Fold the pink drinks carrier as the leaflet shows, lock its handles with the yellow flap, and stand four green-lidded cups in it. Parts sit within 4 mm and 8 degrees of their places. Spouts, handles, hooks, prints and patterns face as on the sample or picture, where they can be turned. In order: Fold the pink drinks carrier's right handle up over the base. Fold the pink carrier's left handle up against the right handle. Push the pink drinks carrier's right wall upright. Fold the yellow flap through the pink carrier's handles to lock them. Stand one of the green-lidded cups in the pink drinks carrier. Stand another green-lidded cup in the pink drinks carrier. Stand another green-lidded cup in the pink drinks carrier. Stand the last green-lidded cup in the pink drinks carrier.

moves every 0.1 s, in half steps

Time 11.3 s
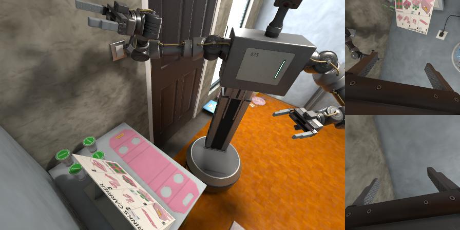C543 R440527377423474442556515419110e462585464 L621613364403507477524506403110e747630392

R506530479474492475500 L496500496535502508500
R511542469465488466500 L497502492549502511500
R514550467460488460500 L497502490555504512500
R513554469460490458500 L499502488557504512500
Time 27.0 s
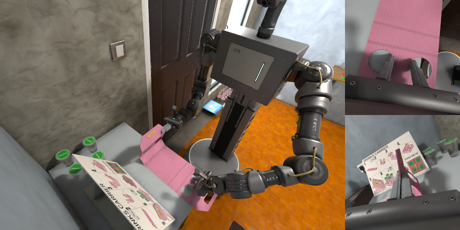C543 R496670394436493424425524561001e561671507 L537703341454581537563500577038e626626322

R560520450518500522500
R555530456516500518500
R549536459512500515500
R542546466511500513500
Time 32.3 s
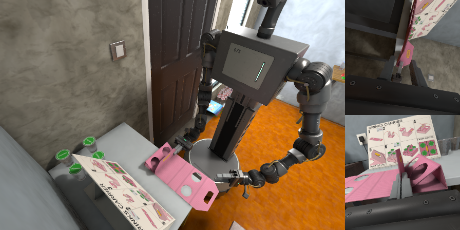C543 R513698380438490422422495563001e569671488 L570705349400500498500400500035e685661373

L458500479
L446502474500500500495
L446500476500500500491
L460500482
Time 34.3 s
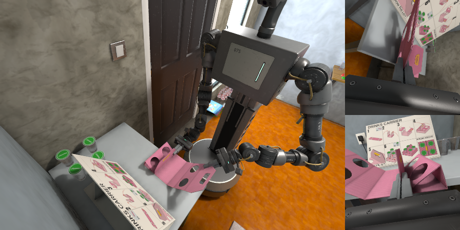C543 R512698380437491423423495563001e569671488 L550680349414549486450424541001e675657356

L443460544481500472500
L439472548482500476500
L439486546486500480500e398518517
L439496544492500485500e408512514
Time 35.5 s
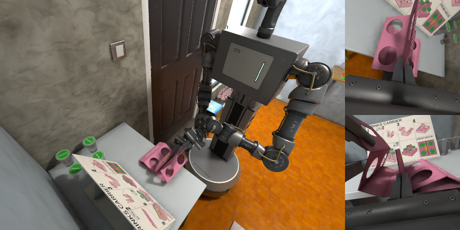C543 R512698380437491423423495563001e569671488 L521680373431567472432453556001e626654351

L487518509500500498540e491506513
L492512503502500498540e499506512
L496508500502500498540e503506510
L498504500502500498540
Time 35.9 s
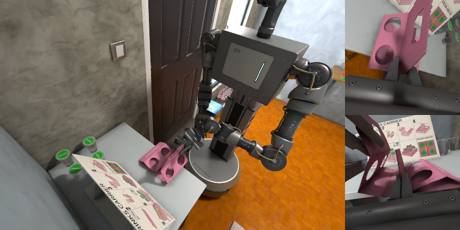C543 R512698380437491423423494563001e569671488 L520681374431567472432453556025e624654351

L498504500502500500530
L498502500
hold
hold
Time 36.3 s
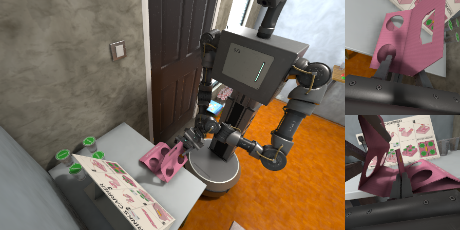C543 R512698380437491423423494563001e569671487 L520681374431567473432453556048e624655352

L498500500
L489496507
L483492512
L478492516
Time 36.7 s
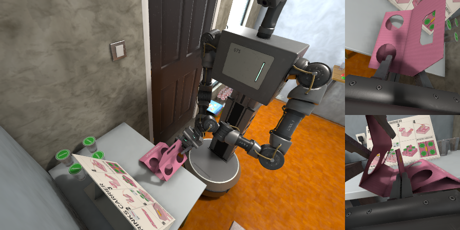C543 R512698380437490423423494563001e569671487 L518680376431567473432453556048e622655353

L478496516500500500497
L481506510498500496500
L484516502497500494500
L482524496493500491497
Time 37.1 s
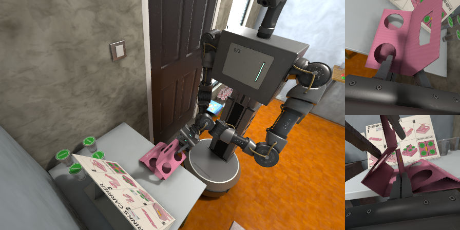C543 R512698380437491423423494563001e569671487 L514682378434569471430457557042e617654355

L479528492489500487487
L475530487486500482500
L476532483482500478492
L478528482482500478500
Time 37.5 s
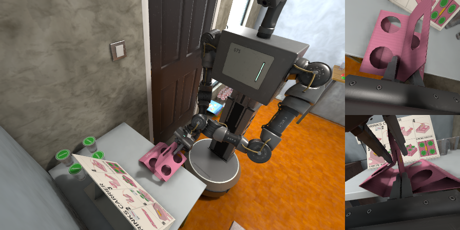C543 R512698379437492423423495564001e569671487 L510687376444574462425474561025e609652359

L484522484484500478492
L490516485484500480500
L492512485486500484497
L490512485489500489500
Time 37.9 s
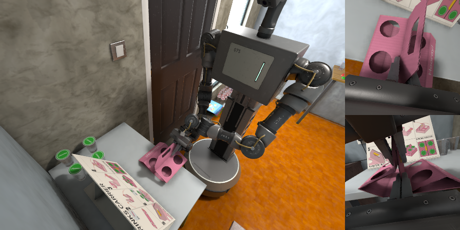C543 R512698379437492423423495564001e569671487 L509690375453576455423490563015e602649362

R506512505502498498513 L491510487493500491500
hold
hold
hold
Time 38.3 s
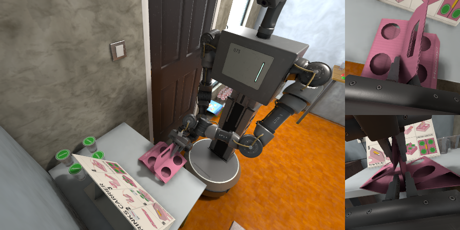C543 R512699380437493423423494563014e569671488 L508691373457577453422495563015e600649363

R506500503 L498500496500500502497
R513498509 L498500496500500500509
R522496518500500500504 L498502496500500500490
R535498532 L498502496
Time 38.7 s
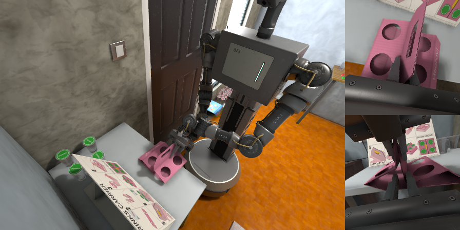C543 R514699381437493423423494563018e571671490 L508691373457577453422495563013e600649363

R532496540
R517498548502500502500 L500502500500500500510
R495500552505500507500
R466500557511500513500 L500502500
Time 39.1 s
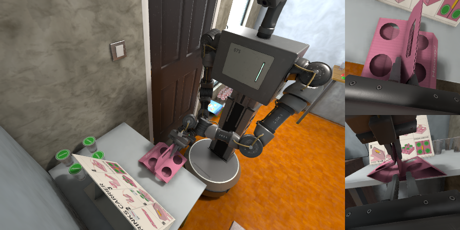C543 R517699392437493422423490563018e573671500 L508691373457577453422495563014e600649363

R442500558514500518500
R434500553514500518500e442498550
R441500542510500515500
R463498522507500511500
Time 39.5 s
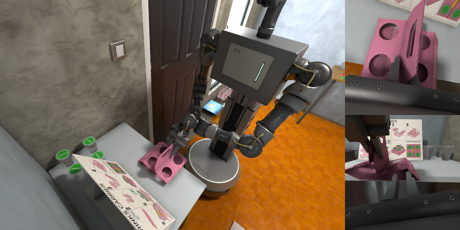C543 R504699403438493422425475561018e563670510 L508691373457577453422495563014e600649363

R487500507
R500500500500500500500
hold
hold
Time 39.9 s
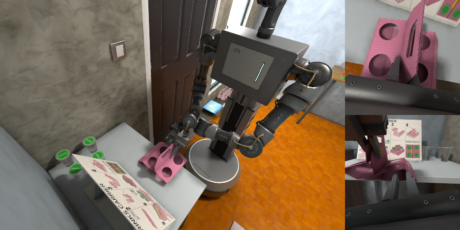C543 R504698403438493421425474561018e562670511 L508691373457577453422495563014e600649363

R496500500507500509500
R492500499516500520497
R486500499525500531500
R482500498530500537500
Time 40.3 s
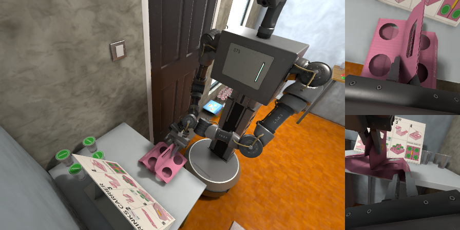C543 R502698403439493421430458557015e558670511 L508691373457577453422495563014e600649363

R482500498532498540500
R480498496532500540500
R475498487525500531500
R474500477516500520500
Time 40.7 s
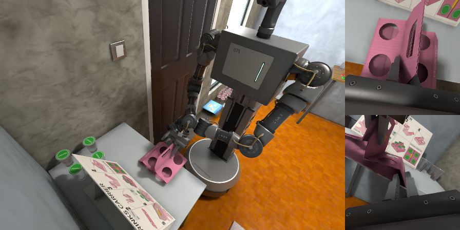C543 R497698401441495419446428544015e551669511 L508691373457577453422495563014e600649363

R473500471509500509500
R477500471504500502495
R488500481
R497502492498500498500
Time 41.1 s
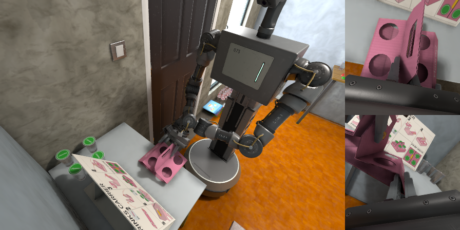C543 R493698396441495419448426542010e548670506 L508691373457577453422495563014e600649363

R502502498489500489500
R504500498480500478500
R508500497467496466500
R511502493458494459497 L500502500
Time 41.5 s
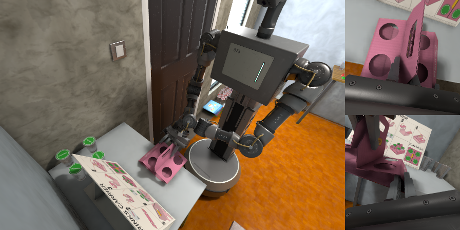C543 R494698396441491419435445553007e551670505 L508691373457577453422495563014e600649363

R515506492454494461500 L500510500500500498500
R519510488454494461497 L498522500503500494500
R520514486460496458500 L498534500505500490500
R522520484465496450500 L498540500505500488500
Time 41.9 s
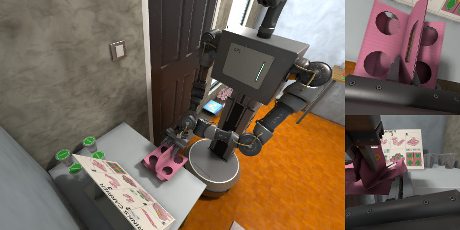C543 R497696394440479423424484563005e557671497 L508695373460579453422498563015e600650366

R520522484464496442500 L496540502505502490500
R518526484462496438500 L498538502505502492500
R516530486470498444505 L500532502507500493500
R514530485479498454505 L502530502507500493500
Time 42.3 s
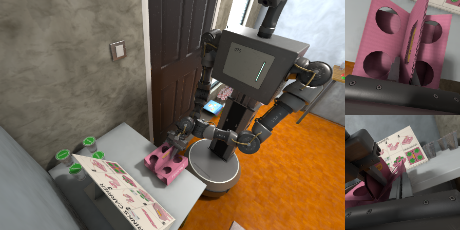C543 R499696393435478427424523561002e565671492 L507698373462581455423500564013e599650369

R509530487493500473505
R505528490509500493505 L500524502504498496500
R499526494525500513505 L500516502500498500500
R490526499535500526490 L498506502498498502500
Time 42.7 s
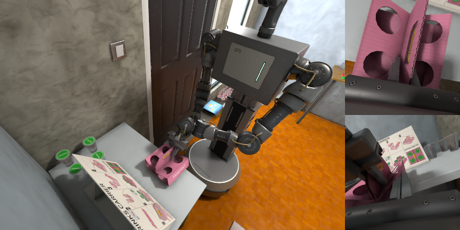C543 R500696392437477426423512562001e565671492 L508698373462580453422500563013e600651368

R483526506532500519500 L496490504496500504500
R479528510520500504500 L493478505493502505500
R485528510 L494470503
R489528509509500489500 L496468502500502502500
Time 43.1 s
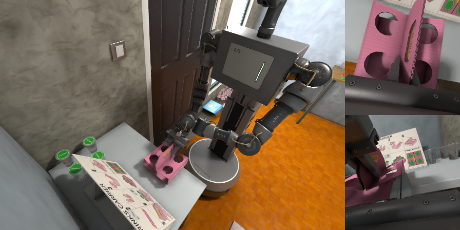C543 R498696393439477424422501562001e561672495 L508693373460577450422500563014e598648365

L496476500
L496488498500500500493
R495528506509502493500 L494494497500500500493
L494500497500500500493
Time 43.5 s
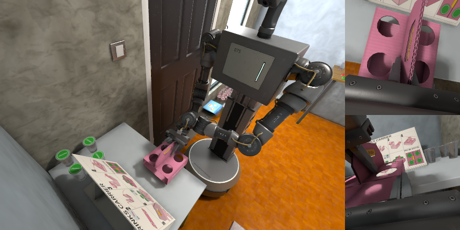C543 R497696393439477424422503562001e561672495 L508689374459577450422500563010e598647364

L494504495500500500495
R497528506 L494504497
hold
hold
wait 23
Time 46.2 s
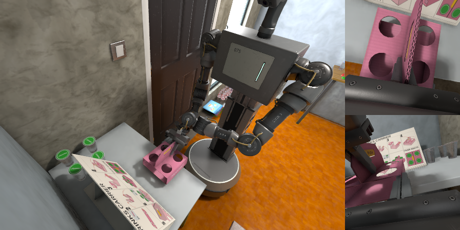C543 R497696394438477425422503563001e562672495 L508689374459577450423500563004e598647364

hold
hold
hold
L496504496
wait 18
R498524504513500491500 L496504496500498500510
R496518502517500490500
R496514502517500488500 L495504493
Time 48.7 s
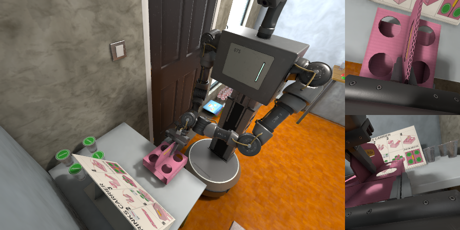C543 R497695393438481424422503563001e562672496 L508689373460578451422500563012e598648365

R496508502517500488500 L495504493
R498504502517500490500 L494502495
R498500502513500491500
R500500502509498495500 L496500498
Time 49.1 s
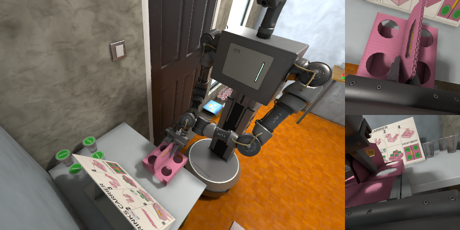C543 R496695393437491423423503563001e562671500 L507690373460577450422500563014e598647364

L498500498
hold
L498500498500500500493
L498500498500500500493
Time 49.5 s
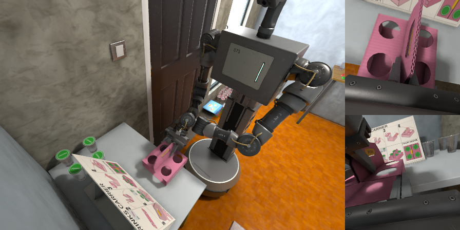C543 R496695393437492423422502563001e562671501 L507689373460577450422500563005e598647364

L500502500500500500495
L500502498
hold
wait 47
R500502502500500498513
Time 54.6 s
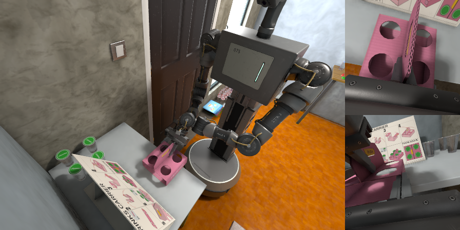C543 R496695393437492423422502563001e561671501 L507689373460577450422500563004e598647364

hold
hold
hold
R504498504500500500504
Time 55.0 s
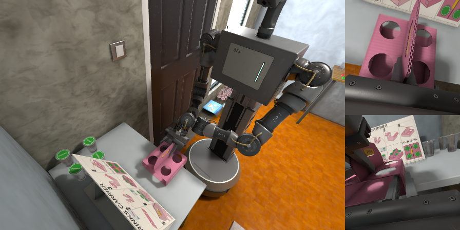C543 R496695394437492423422503563018e562671501 L507689372460577450422500563004e598647364

R511498513
R520500524e507498527
R528500535
R527500531 L500500498500504500500
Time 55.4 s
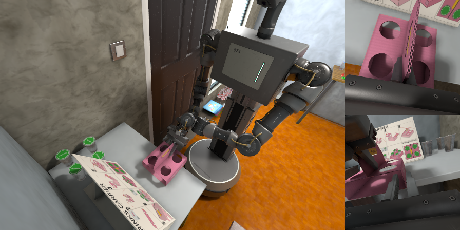C543 R500695399437493423422503563018e564671506 L507689372460577450422500563004e597647364

R514500516 L501500492500510500500
R502500502500500500503 L502502484500516500500
L501502476500526500500
R500494498499500494500 L501502472500532502500
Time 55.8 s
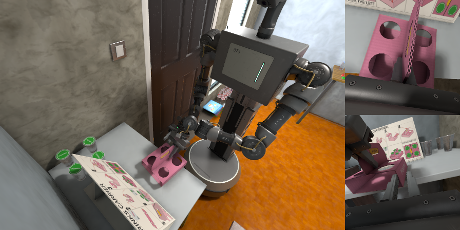C543 R502695401437493423422503563021e565670508 L507689370454577455430500572004e602649361

R501484494496498483500 L503502472500536502500
R501472488491496469506 L503502472500544500500e555526494
R502460484489496455500 L501500470500552500500e554528504
R502454480488494446504 L501500468500556500500e543524509
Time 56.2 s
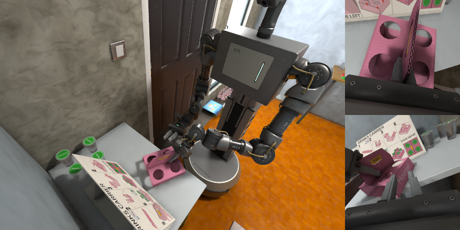C543 R502688398439504421425528560031e566670510 L507689363441577475461500592004e614655360

R502456478486494446500 L501502470500558500500e524512503
R503458476486494444503 L501502474500556500500
R503462472486494444500 L502502484500550500500
R503464470486494444500 L501500488500544500500
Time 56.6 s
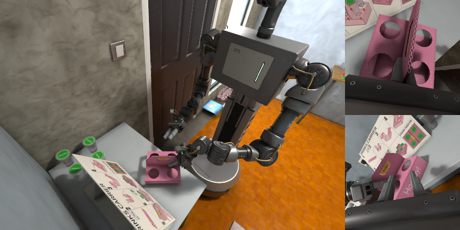C543 R503681393446518418438558553034e565670509 L507690358436577497496500600004e616655358

R506470466486494446500 L499500490500538500500
R504476464486494446500 L499500492500532500500
R504480460486492444500 L499500494500524500500
R505484456488492444503 L498500498502514500500
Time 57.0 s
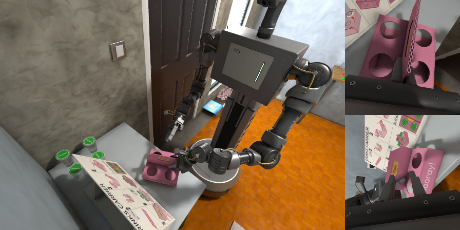C543 R504675384462529412470586542034e558671504 L507689356437577513521500598004e613650352

R505488452486494444500 L500502500502506500500
R502492440486494446500
R498494423487494450500
R494496423492496463500
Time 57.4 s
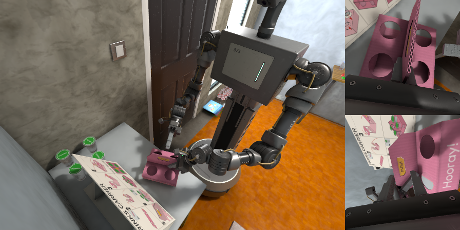C543 R504673372475532409499594533037e547671492 L507689356437576514522500598004e613650352

R493500435496498481500
R492500457499498494500
hold
R500500498500500500500
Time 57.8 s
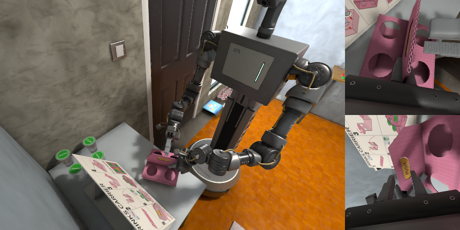C543 R503673363479532408507595532037e543669483 L507690356437576514522500598004e613650352

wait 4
R500500502
hold
hold
hold
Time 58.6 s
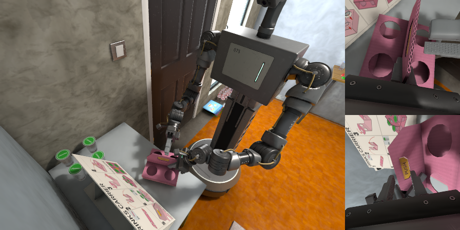C543 R503673363479532408507595532037e543669483 L507690356437576514522500598004e613650352

L500512502
R498500500 L500526504
R498500504 L501536508
R501500508 L503536510
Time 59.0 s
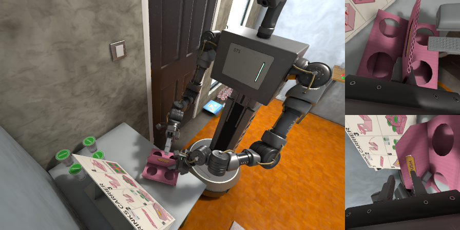C543 R503673363479532408507595532037e543669484 L507694357437577514522500598004e613651353

R503500512 L504536515
R503500514 L504532517
R501502510 L503524514
R500500504 L501510508
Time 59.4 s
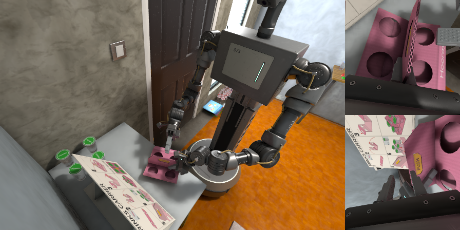C543 R503673366479532408507595532037e544670486 L508699360437577514522500598004e615653355

L500490504
R500500500 L500470502
L500456500
L500454500
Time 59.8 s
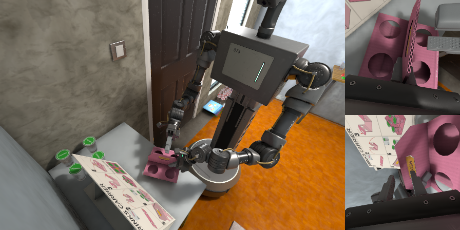C543 R503673366479532408507595532037e544670486 L508692360437577514522500598004e614652354

L500470500
hold
hold
hold
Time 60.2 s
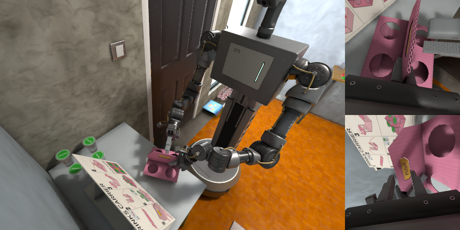C543 R503673366479532408507595532037e544670486 L508690360437577514522500598004e613651354

R504502519500500500503
R509506543500500500509
R515514568
R517520582500500500506
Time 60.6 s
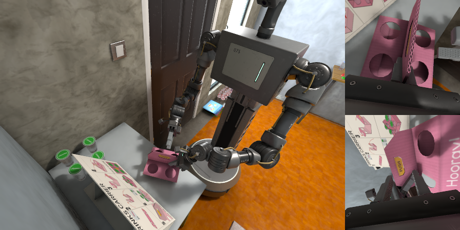C543 R506675376479533408507595532052e546670494 L508690360437576514522500598004e613651354

R518538580
R515558568500500500504
R511578547e523496551
R507582525
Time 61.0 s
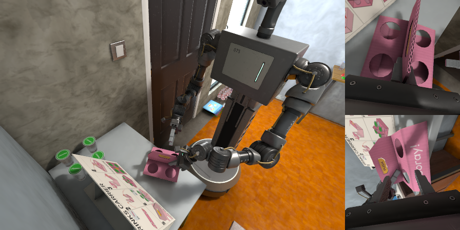C543 R508689389479533408507595532056e552670509 L508690360437576514522500598004e613651353

R498562496
R495532471
R492510465 L498500498
R493502467 L499500494
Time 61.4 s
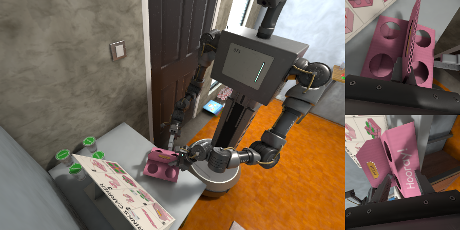C543 R508695385479532408507595532056e552670505 L508690360437577514522500598004e613651353

R491500467 L497500490
R491500467 L497500488
R493500469 L497502488
R497500474 L497502488
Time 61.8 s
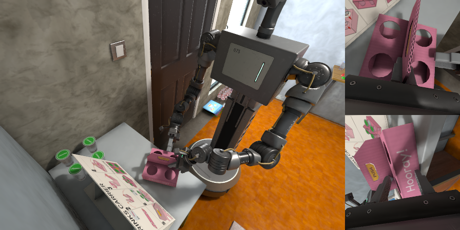C543 R506695378479533408507594532056e550671499 L508690357437577514522500598004e613650352

R498498482
R499498492 L498498498
R500500504
R501500512
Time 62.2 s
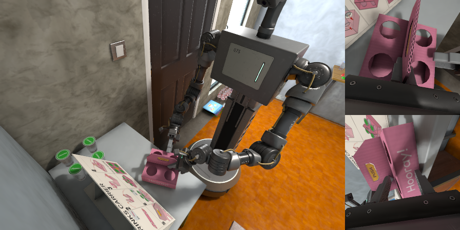C543 R506695377479533408507595532056e550671497 L507689356437577514522500598004e612650352

R504492521
R506484523
R504488517
R501494506
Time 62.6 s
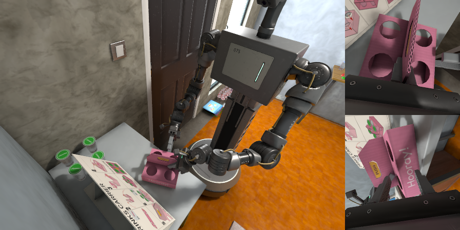C543 R507693381479533408507595532056e551671501 L507689356437576514522500598004e612650352

hold
hold
R499506492
R496514485
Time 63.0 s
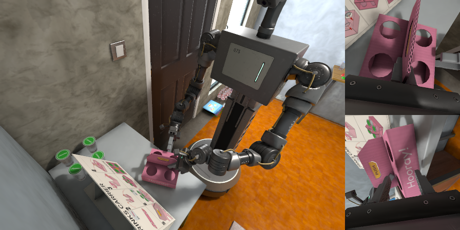C543 R506693380479532408507595532056e551671500 L507689356437576514522500598004e612650352

R494512481
R494508479
R498504484
R499500488
